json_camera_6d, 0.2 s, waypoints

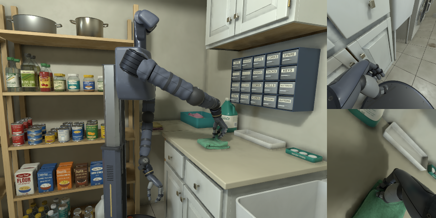R 343 181 1231, -34 94 2, 89 31 34, 0, tips 14 36 126, 21 51 126, 4 50 126, -12 48 122, -28 50 109. L -60 530 1101, -18 96 -21, -96 -12 26, 25, tips 15 -27 124, 21 -67 125, 4 -67 125, -12 -67 122, -28 -69 109. Base. Camera 1286, 1 -99 -13
{"right": {"position": [0.343, 0.181, 1.231], "rotation": [-0.313, -0.129, 0.941, 0.888, 0.312, 0.338], "gripper": 0.000, "thumb": [0.014, 0.036, 0.126], "index": [0.021, 0.051, 0.126], "middle": [0.004, 0.050, 0.126], "ring": [-0.012, 0.048, 0.122], "little": [-0.028, 0.050, 0.109]}, "left": {"position": [-0.060, 0.530, 1.101], "rotation": [-0.225, -0.242, -0.944, -0.958, -0.121, 0.259], "gripper": 0.025, "thumb": [0.015, -0.027, 0.124], "index": [0.021, -0.067, 0.125], "middle": [0.004, -0.067, 0.125], "ring": [-0.012, -0.067, 0.122], "little": [-0.028, -0.069, 0.109]}, "base": [0.000, 0.000, 0.000]}

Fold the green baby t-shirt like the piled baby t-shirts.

{"right": {"position": [0.343, 0.181, 1.231], "rotation": [-0.313, -0.130, 0.941, 0.888, 0.312, 0.338], "gripper": 0.013, "thumb": [0.015, 0.030, 0.124], "index": [0.021, 0.062, 0.126], "middle": [0.004, 0.063, 0.125], "ring": [-0.012, 0.062, 0.122], "little": [-0.029, 0.065, 0.110]}, "left": {"position": [-0.060, 0.530, 1.101], "rotation": [-0.225, -0.242, -0.944, -0.958, -0.120, 0.259], "gripper": 0.025, "thumb": [0.015, -0.027, 0.124], "index": [0.021, -0.066, 0.126], "middle": [0.004, -0.067, 0.125], "ring": [-0.012, -0.067, 0.122], "little": [-0.028, -0.069, 0.110]}, "base": [0.000, 0.000, 0.000]}
